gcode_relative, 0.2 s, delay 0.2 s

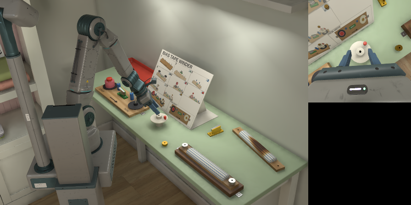R 315 -328 99, 5 -52 -85, -99 -10 1, 52. Base. Camera -1304 -386 1141, 85 4 -53, 0 -100 -6

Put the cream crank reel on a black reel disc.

G91 G1 X-0.4 Y-0.6 Z-10.7 A0.4 B-0.4 C0.3 S41.7
